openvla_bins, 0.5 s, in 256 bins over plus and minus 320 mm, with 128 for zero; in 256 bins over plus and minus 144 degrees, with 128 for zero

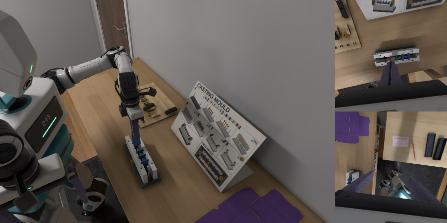R -270 241 492, 0 75 67, -85 35 -39, 128. L -135 91 867, 0 75 66, 45 59 -67, 5. Base. Camera 822, 0 -75 -67

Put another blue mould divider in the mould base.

128 128 128 128 128 128 255 128 132 132 128 128 128 0 128 128 128
